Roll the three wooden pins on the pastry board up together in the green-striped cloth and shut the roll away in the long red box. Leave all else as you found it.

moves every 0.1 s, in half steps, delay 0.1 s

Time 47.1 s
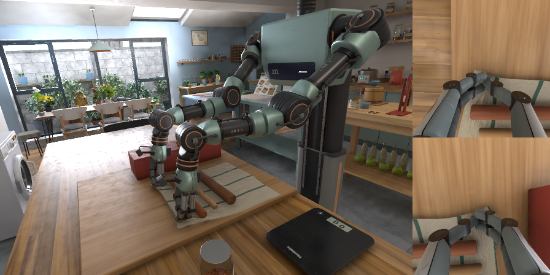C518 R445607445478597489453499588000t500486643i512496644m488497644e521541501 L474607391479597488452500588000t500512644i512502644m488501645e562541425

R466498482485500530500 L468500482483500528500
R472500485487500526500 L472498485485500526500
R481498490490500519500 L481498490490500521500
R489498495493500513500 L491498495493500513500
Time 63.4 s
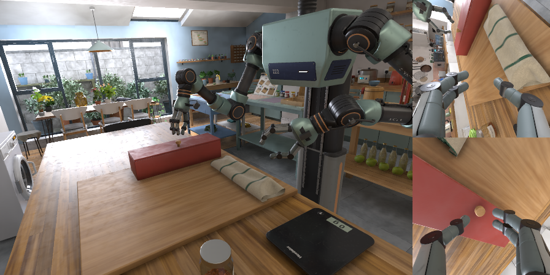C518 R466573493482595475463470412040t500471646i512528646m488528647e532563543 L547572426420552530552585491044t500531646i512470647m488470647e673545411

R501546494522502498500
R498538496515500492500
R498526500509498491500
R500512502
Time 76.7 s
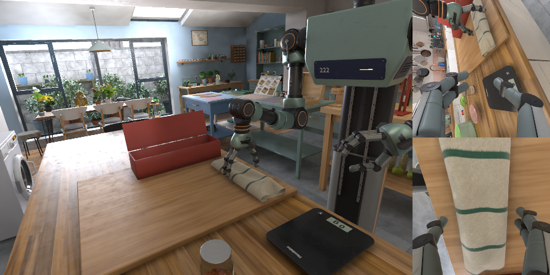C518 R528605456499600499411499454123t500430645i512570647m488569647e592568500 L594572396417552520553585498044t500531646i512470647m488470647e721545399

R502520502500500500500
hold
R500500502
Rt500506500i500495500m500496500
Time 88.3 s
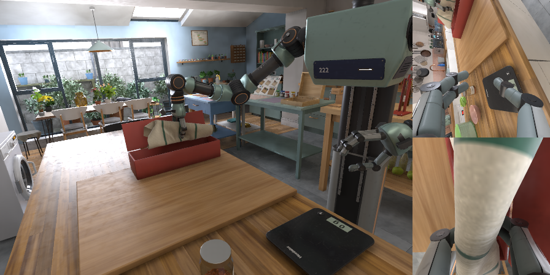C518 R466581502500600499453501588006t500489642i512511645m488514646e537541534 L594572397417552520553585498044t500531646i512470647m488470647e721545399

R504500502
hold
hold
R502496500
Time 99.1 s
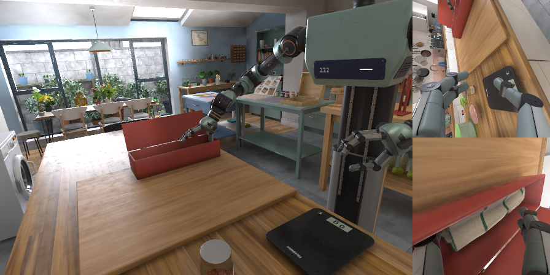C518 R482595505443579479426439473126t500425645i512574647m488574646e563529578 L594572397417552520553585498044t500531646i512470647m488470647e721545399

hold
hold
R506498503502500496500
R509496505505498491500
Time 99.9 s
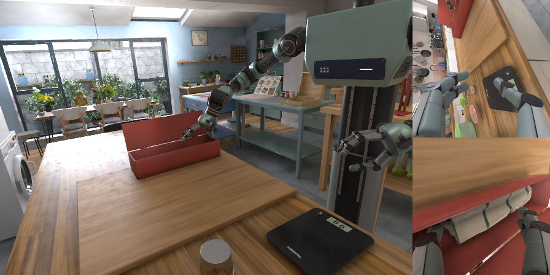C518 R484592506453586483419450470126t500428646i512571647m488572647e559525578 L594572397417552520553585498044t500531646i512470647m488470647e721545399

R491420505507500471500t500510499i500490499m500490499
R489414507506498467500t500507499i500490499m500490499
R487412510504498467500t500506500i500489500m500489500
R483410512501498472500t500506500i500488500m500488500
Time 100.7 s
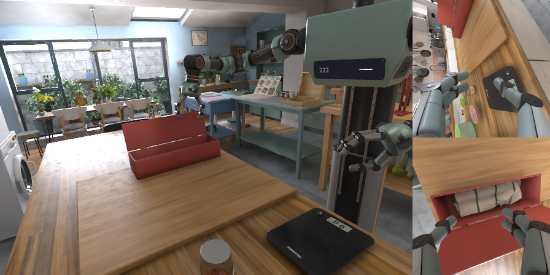C518 R476558510483597484409479466079t500448646i512543647m488543647e544510574 L594572397417552520553585498044t500531646i512470647m488470647e721545399

R448444520486496504500t500509500i500488500m500488500
R447460530482496504500t500509500i500490500m500494500
R449478544478496500500t500509500i500495500m500495500
R452488558472494497500t500511500i500496500m500496500
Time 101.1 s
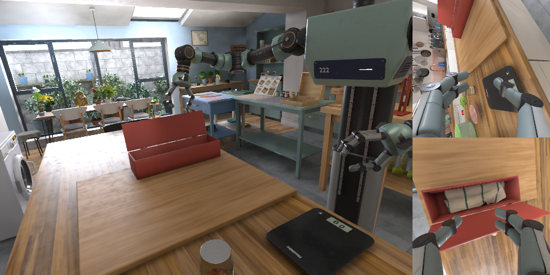C518 R464548515482594472410473466057t500458646i512531647m488532647e541508572 L594572397417552520553585498044t500531646i512470647m488470647e721545399

R459494561468494500500t500512500
R461496563464494504500t500504499i500495499m500496499
R465500550465492508500t500502500i500499500m500499500
R470504538467492512500t500504499i500497499m500497499
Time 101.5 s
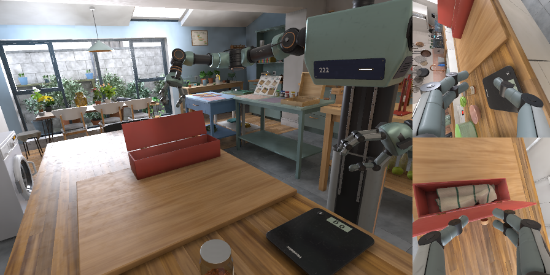C518 R455547527484584449411465469043t500468645i512527646m488528646e542504574 L594572397417552520553585498044t500531646i512470647m488470647e721545399

R477522525472492515500t500511498i500494499m500493499
R482540518474492517500t500501500i500499500m500499500
R487552510478492517500t500500501i500503501m500502501
R491554505482492516500
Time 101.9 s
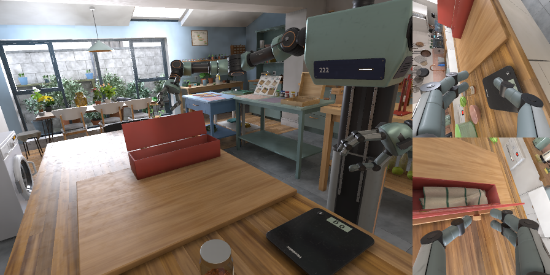C518 R449553532480569431418450473034t500473644i512524646m488524646e541510571 L594572397417552520553585498044t500531646i512470647m488470647e721545399

R494546501487494513500
R498532500493496511500i500501500
R502516500497498506500
hold
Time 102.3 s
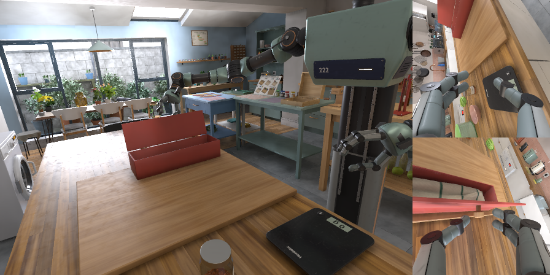C518 R447562532477561424424440475040t500471646i512528647m488528647e539518565 L594572397417552520553585498044t500531646i512470647m488470647e721545399

hold
hold
hold
hold
R502496498
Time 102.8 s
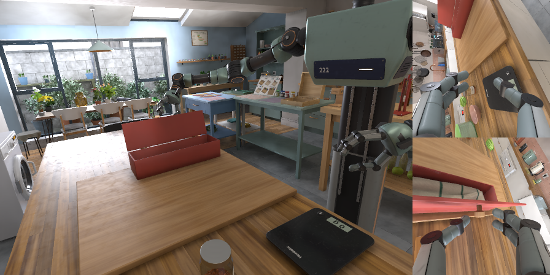C518 R448562532477561424424440475039t500471646i512528647m488528647e539518565 L594572397417552520553585498044t500531646i512470647m488470647e721545399

hold
R504496500
hold
hold
hold
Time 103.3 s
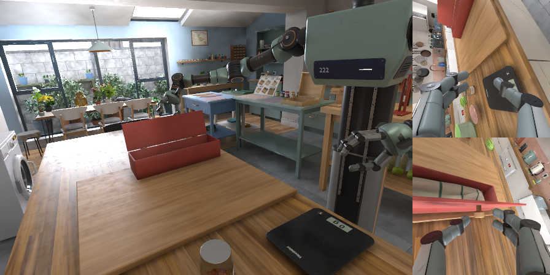C518 R447562532477561424424440475039t500471646i512528647m488528647e539518565 L594572397417552520553585498044t500531646i512470647m488470647e721545399

R501502494
R500510486
R500522478
R499528474
R499524476
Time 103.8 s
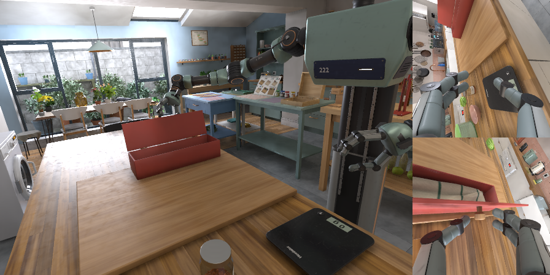C518 R447565529477561424424440475039t500471646i512528647m488528647e539520563 L594572397417552520553585498044t500531646i512470647m488470647e721545399

R500516482
hold
hold
R504496500t500505500i500496500m500495500
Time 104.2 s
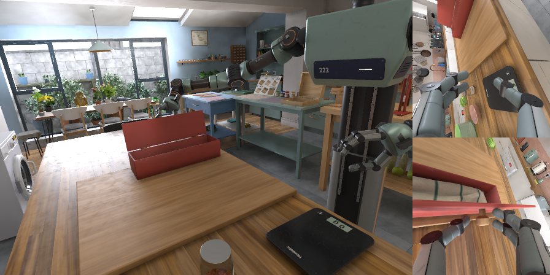C518 R446569526477561424424440475039t500471646i512528647m488528647e538523560 L594572397417552520553585498044t500531646i512470647m488470647e721545399

Rt500512500i500488500m500488500
Rt500512500i500488500m500488500
Rt500503499i500497499m500497499
Rt500506498i500495498m500495498
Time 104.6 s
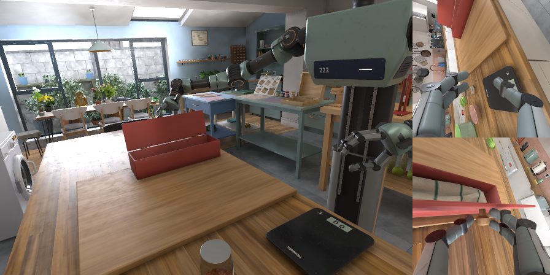C518 R446569526477561424424440475023t500480646i512520647m488519647e538523560 L594572397417552520553585498044t500531646i512470647m488470647e721545399

Rt500507497i500495498m500494498
Rt500506498i500496499m500495499
Rt500501500i500500501m500497500
Rt500501500m500496499
Rt500502499i500499500
Rt500503499
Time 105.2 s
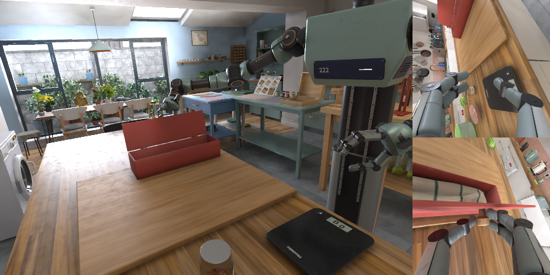C518 R446569526477561424424440475017t500483645i512516646m488518647e538523560 L594572397417552520553585498044t500531646i512470647m488470647e721545399

Rt500504499i500497499m500495498
R506494495502496502500m500494498
R509488487507492505500t500504499
R515484474515486508500t500505499
R522482465519482512500m500495499
R526482459524478513500
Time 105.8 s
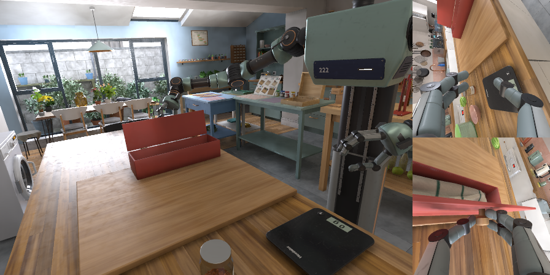C518 R448568523480564426428439467016t500483645i512515646m488517646e539523562 L594572397417552520553585497044t500531646i512470647m488470647e721545399

R527486455527478511500
R527492451529478509500
R527496451529476507500
R527502451529476505500
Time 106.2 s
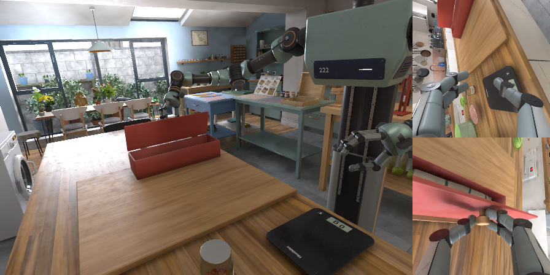C518 R453566514485576437440442445015t500484645i512515646m488517646e540523564 L594572397417552520553585498044t500531646i512470647m488470647e721545399

R525508455530480503500t500506498i500496499m500494499
R525512457532482502500t500507497m500494498
R525518457534484500500i500495498
R522524459534486498500
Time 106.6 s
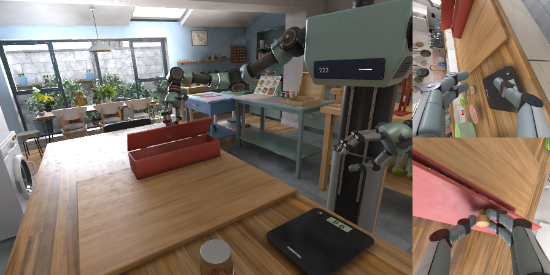C518 R458569505491589454452456424014t500484645i512516646m488516646e538529555 L594572397417552520553585498044t500531646i512470647m488470647e721545399

R522530461536488496500i500494498
R518532466534490496500m500496499
R515534470534492494500
R513530476530494495500
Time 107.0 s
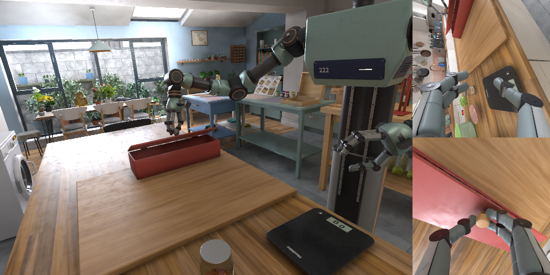C518 R461576497496597478459478412014t500484645i512516646m488515646e536537539 L594572397417552520553585498044t500531646i512470647m488470647e721545399

R510526483526498495500
R509522487520498496500
R507520491514498496500
R506514495
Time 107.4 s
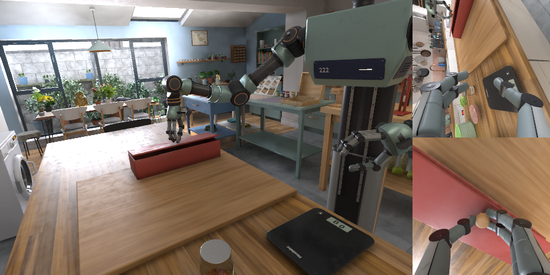C518 R463582494500600497461497408014t500484645i512516647m488515646e535541525 L594572397417552520553585498044t500531646i512470647m488470647e721545399

R504508500
R504504500
R504506500
R502506500
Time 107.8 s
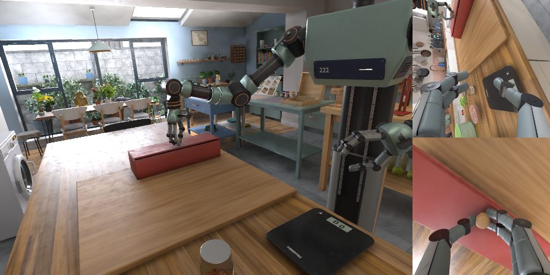C518 R463584493500600500461500408014t500484645i512516647m488515646e535541523 L594572397417552520553585498044t500531646i512470647m488470647e721545399

R502504502
R502502502t500507498i500492497
R502502502
R502500500m500497499
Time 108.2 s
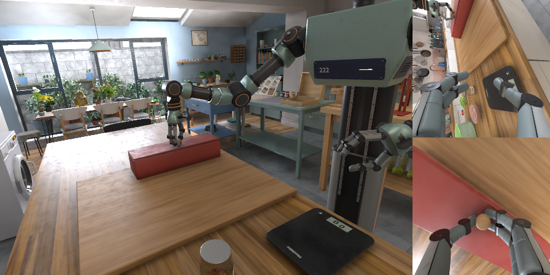C518 R464586493501600500461500408010t500486644i512514646m488513646e536542523 L594572397417552520553585498044t500531646i512470647m488470647e721545399

Rt500506498
hold
Rm500498500
R502498500t500504499i500495499
Rt500501500i500498500m500499500
Rt500499500i500501500m500501500
Rt500498500i500502500m500503500
Rt500497500i500504500m500504500
Rt500496500i500505500m500505500
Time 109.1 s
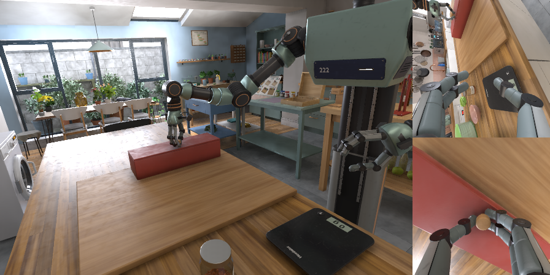C518 R464586493500600500461500408012t500485644i512515646m488514646e536542523 L594572397417552520553585498044t500531646i512470647m488470647e721545399

R502498502t500490500i500510500m500508500
Rt500489501m500508501
Rt500493501i500505501
hold
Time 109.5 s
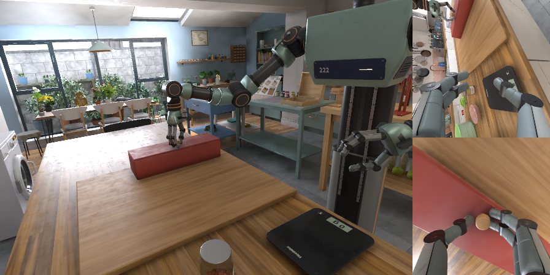C518 R463586493500600500461500408029t500476645i512523646m488521646e536542523 L594572397417552520553585498044t500531646i512470647m488470647e721545399

R502496502t500494500i500504500m500507500
R502484502t500492500i500507500m500510500
R502466502500502502500t500494500m500508500
R504444502498502502500t500498500i500504500m500504500
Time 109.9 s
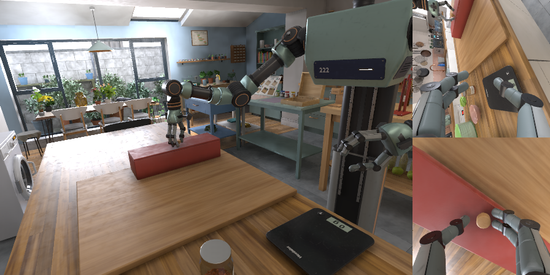C518 R464584493500600500461500408042t500470645i512528646m488528646e535542523 L594572397417552520553585498044t500531646i512470647m488470647e721545399

R508430503494504503500i500501500
R515428508485508508500m500499500
R524436515475512513500
R530448519472514515500
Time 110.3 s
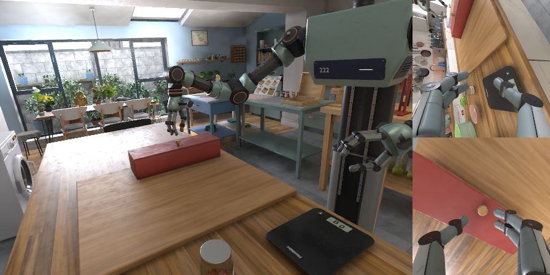C518 R465570494495600492457491410045t500469645i512530646m488530646e535539529 L594572396417552520553585498044t500531646i512470647m488470647e721545399

R530460517472514515500
R523472509477510511500
R517484504485506506500
R508492499
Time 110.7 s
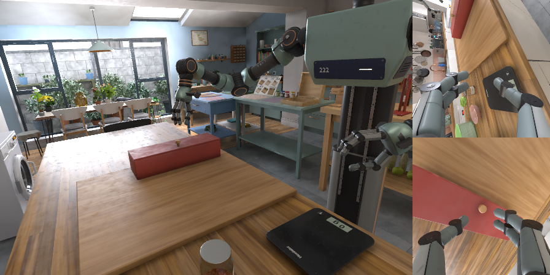C518 R470563497485596476451471417044t500469645i512530646m488530646e540533553 L594572397417552520553585497044t500531646i512470647m488470647e721545399

R502496498496502500500
hold
R502498502
hold
